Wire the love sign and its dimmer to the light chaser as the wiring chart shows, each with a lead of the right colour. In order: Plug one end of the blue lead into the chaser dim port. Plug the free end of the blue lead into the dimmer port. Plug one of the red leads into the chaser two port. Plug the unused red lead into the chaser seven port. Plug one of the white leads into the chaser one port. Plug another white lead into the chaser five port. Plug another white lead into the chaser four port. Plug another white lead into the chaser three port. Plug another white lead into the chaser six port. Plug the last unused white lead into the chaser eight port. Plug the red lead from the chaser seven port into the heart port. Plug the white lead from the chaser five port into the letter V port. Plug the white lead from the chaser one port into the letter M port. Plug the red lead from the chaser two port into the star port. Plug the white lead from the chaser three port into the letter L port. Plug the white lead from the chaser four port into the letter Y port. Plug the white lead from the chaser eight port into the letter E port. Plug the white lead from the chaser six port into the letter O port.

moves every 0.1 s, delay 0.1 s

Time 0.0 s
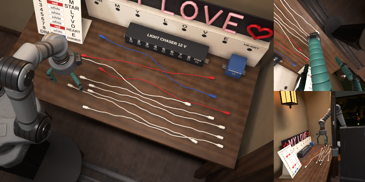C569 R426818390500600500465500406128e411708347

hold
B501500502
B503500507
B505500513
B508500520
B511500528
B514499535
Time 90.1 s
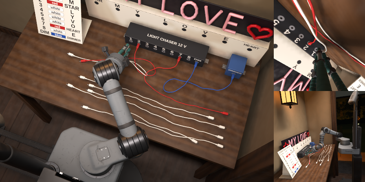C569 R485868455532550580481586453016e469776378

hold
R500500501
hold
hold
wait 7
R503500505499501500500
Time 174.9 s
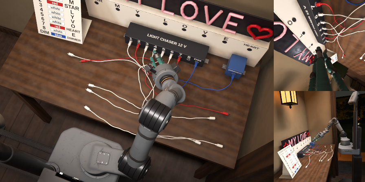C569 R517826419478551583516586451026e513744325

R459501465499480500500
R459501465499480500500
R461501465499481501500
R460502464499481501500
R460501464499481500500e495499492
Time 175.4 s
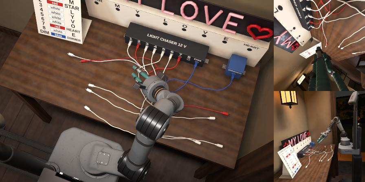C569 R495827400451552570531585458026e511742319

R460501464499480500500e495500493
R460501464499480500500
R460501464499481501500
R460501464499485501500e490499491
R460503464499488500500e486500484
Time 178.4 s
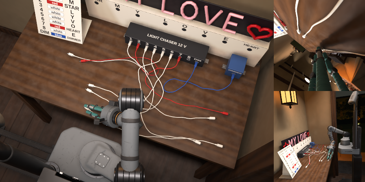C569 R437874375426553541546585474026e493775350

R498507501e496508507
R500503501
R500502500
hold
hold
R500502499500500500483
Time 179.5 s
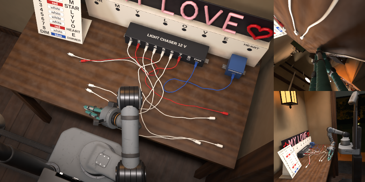C569 R436877374426552542546585474016e491780354

R503496501
R506490502
R511480504
R517473508
R527472514e527470484
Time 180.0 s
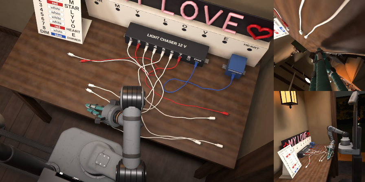C569 R440870376426553542546585474016e494775352

R536476519500500500500e532476481
R543485523500503500500
R544493526500507500500
R543498527500513500500
R543499526500517499500
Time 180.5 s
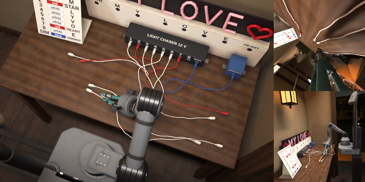C569 R461861387429553546544585471016e510764345

R544498525500518499500
R544498526500518500500
R543499527501518500500
R543499526501518500500
R543499524500518500500
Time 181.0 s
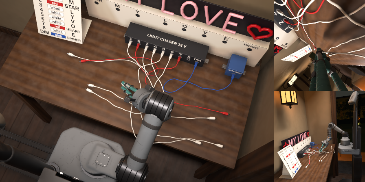C569 R485861400448553567532585458016e518764341

R544499523500518500500
R546499522500519499500
R547499519500519499500e502501492
R547498515500518500500
R547498512500518500500
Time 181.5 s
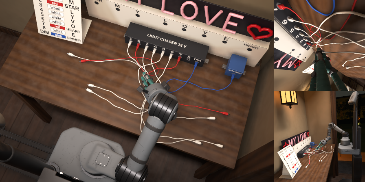C569 R510860412473553580516585450016e521765339

R549499511500518499500
R550499510500518499500
R549499508500518500500
R549499508500519500500
R548501510501518499500
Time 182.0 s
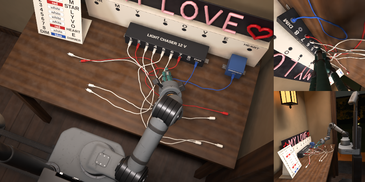C569 R537860416501553585499585447016e525765337

R547503512500518499500
R541509516500516500500
R531515519500512500500e503520516
R519516518500508499500
R509513514
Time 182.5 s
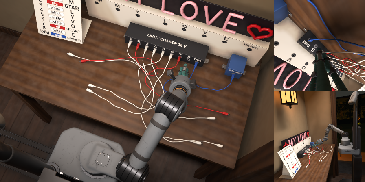C569 R559865424523553582484585449016e528771342

R503509509
R501506505
hold
hold
hold
hold
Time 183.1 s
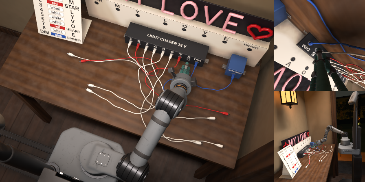C569 R560868427525553581484585449016e528776346

hold
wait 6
R501501506500502500500
R502501511501504500500
R502501511
R501500507
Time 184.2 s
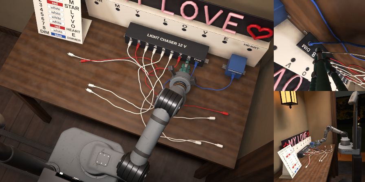C569 R561869430528552581483585451016e527777348

R503499506500501500500
R504499508
R503500510
R503499512
R503499512
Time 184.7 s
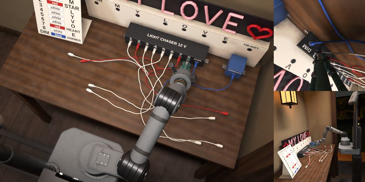C569 R562868433528553580482585450016e527777351

R503499512
hold
hold
R500498503
R498499498
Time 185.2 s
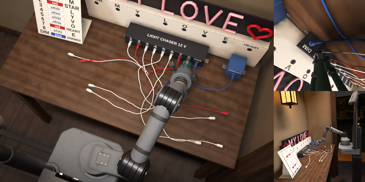C569 R563869434528554579481584450016e528778352

R498499497
hold
hold
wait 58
R498498497500500500510
R498498498
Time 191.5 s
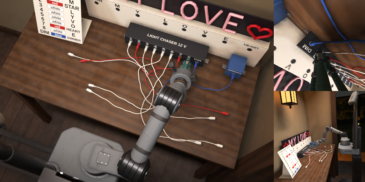C569 R563869434529552580482585451016e527778351

hold
R500500500
hold
hold
hold
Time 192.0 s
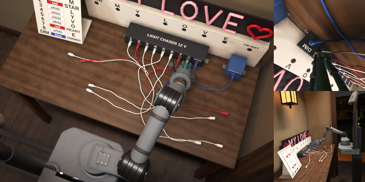C569 R562868434529552580482585451026e527778351

R499496497
R498491493
R495484485
R491480477
R488480470
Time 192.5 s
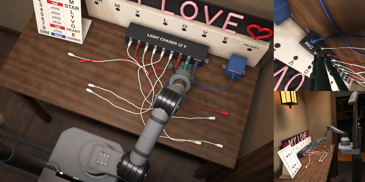C569 R560863429529552580482585451026e526774348

R488484467
R490489472500499500500
R493493480
R496497489
R497499495
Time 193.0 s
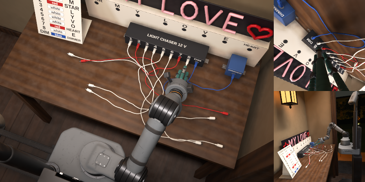C569 R555856415529552580482585451026e522764337

hold
hold
R500500500
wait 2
B500496500
B500484500
B501468500
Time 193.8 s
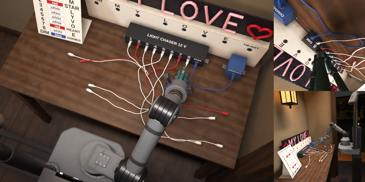C569 R555856414529552580483585451026e522763336

B501455500
B500449500
B500451500
B500461499
B500477499
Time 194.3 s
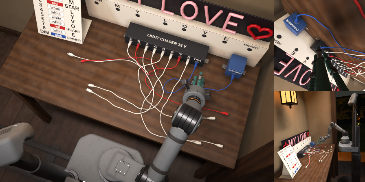C569 R577856406528552580482585451026e543763328

hold
hold
hold
hold
hold
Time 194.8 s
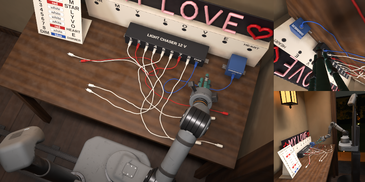C569 R581856404529552580483585451026e549763326

hold
hold
R498500495500503500500
R498501489500507500500
R499501486500512500500
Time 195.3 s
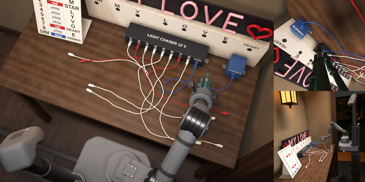C569 R582856403530552580482585451026e548763326

R500501486500515500500
R501502487500517500500
R502503486500519499500e479499518
R502504485500520499500e478499521
R503503486500520500500
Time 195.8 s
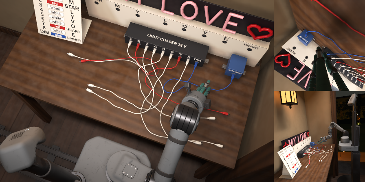C569 R582857395551552569469585458026e538762330

R502503485500520500500
R502503484500519499500
R503504485500519499500
R503505485500520499500
R503505485500520499500
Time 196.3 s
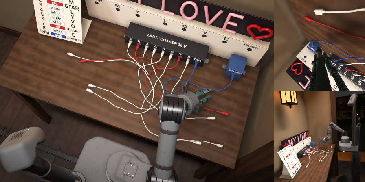C569 R583859387572552547457586471026e528764338

R503505485500520500500
R504506486500520500500
R505506487500520499500
R505508487500520499500
R506509488500519500500
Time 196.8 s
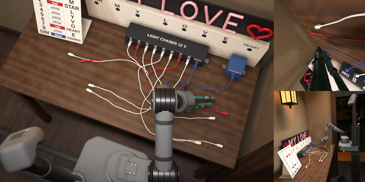C569 R585861379584551518450586489026e523768348

R507510490500519500500
R508509491500519499500
R507509494500518499500
R507509495501516500500
R506508496501512500500
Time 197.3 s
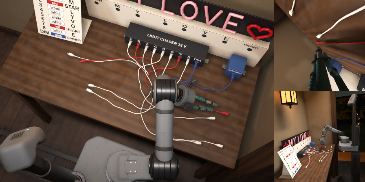C569 R589866373586550487450587507026e525775360

R505507497500508500500
R504505499
R503504499
R503502499
hold
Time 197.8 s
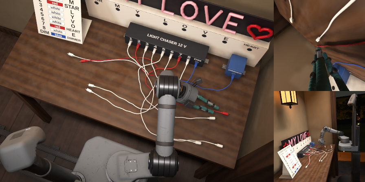C569 R591869372583550476452586513026e528779364

hold
hold
hold
R509501498500501500500
R518503496
R525505494500501500500e518508493
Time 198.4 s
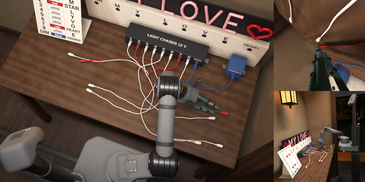C569 R593870372583550476452587514026e529780364

R526507493500501499500
R520509495
R513511497
R507509499
R503507499
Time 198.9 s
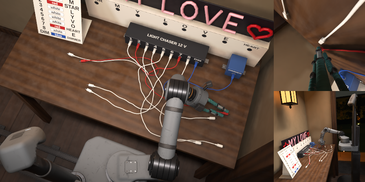C569 R604874369583549475453587514026e537785362

hold
hold
R499501500
hold
hold
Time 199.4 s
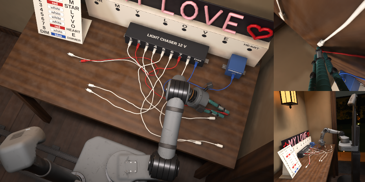C569 R605876368583549475453587514026e538786362

R500500500
R500500500500500501483
R499501501
R498502501
hold
hold
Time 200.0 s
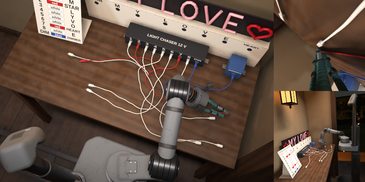C569 R604876368583550475452587514017e538786363

hold
hold
R501495501
R501489502500498500500
R502481504500494500500
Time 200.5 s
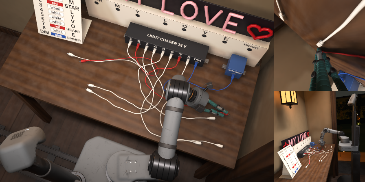C569 R604876369583550475452587514016e537786363

R504476506500489499500
R506474509500485500500
R507474513500483500500
R508475516500482500500
R510476519500482500500
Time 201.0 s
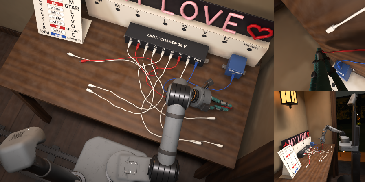C569 R607863373586550494450587503016e537774353

R511478521500482500500
R511480522500481500500
R512481523500481500500
R513482523501481500500
R513482523501481500500
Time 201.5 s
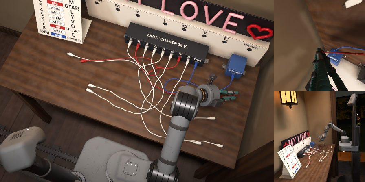C569 R613852384583550523452586486016e541764340

R512482523500481500500
R512481523500481500500
R512482524501481500500
R512483523501481500500
R512484523501481500500
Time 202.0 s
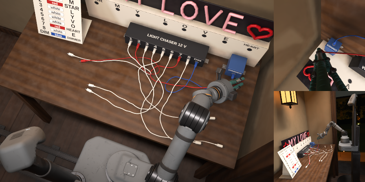C569 R619843397570550550460586470016e548760328

R511488521500483501500
R510492517500487501500
R509494516501489500500
R508496517501488499500
R509499518501488499500
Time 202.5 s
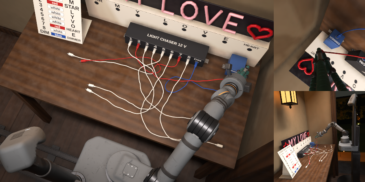C569 R625837408553551568469586460016e555764322

R508501521501488500500
R508504524500487500500
R508506525500486500500
R507508522500489500500
R507508518
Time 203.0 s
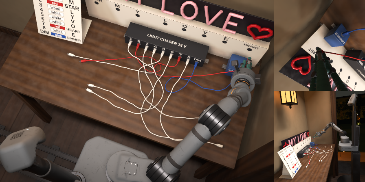C569 R629838420535550579480586454016e567767330

R505505512500499500500
R502502506
R502501502
hold
hold
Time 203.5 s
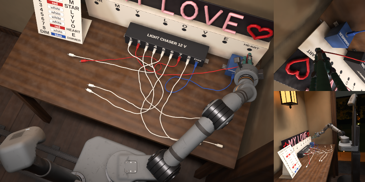C569 R631841426531551580482586453016e570771335

hold
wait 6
R500500501
R500500506
R500501510499500500500
R501501510
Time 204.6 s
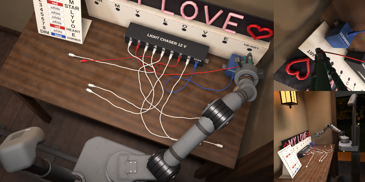C569 R631841427531550581482586453016e570771336

R502500508
R503500507
R503500508
R503501510
R504501511
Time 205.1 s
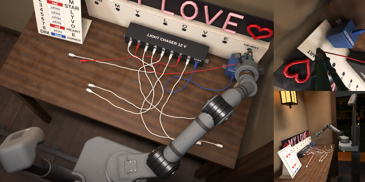C569 R632841431531551580481586452016e571773340

R504501511
R504501511
R503501510
R502500507
R500499502
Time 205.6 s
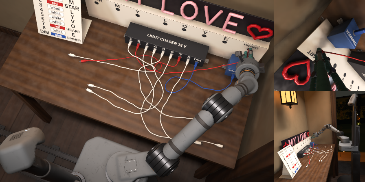C569 R633841433531552580481585451016e571774342

R498499497
R498498496
hold
hold
hold
